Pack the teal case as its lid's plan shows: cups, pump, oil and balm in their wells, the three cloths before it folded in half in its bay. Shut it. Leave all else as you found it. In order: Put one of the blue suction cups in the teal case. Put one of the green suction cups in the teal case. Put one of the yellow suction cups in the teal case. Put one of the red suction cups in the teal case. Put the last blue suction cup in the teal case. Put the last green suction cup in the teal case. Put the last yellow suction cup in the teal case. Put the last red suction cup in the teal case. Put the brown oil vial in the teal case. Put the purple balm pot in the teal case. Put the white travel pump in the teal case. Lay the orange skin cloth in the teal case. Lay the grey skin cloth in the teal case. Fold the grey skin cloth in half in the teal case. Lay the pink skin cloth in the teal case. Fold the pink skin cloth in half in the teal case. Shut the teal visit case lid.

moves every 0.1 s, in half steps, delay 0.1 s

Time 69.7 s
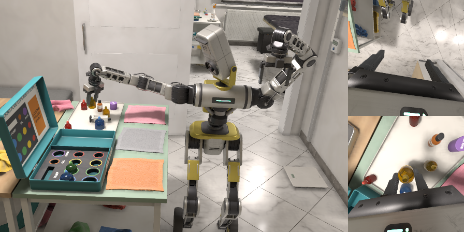C526 R390709712481597515562500578040e464681729 L617633616500600500600500499110e665612659

R503500400500466500500e481492481
R503500400500466500500e481480481
R505502401498468499500
R503500400498468499500e475478471
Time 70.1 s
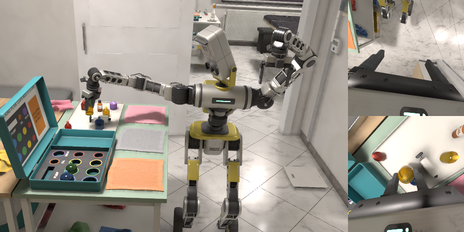C526 R391710688478597509538500593040e459679723 L617632616500600500600500499110e665612659

R503500400500468500500e476476469
R505500401500468500500e471488460
R503500400498466499500e471496456
R503502400498466499500e470496450
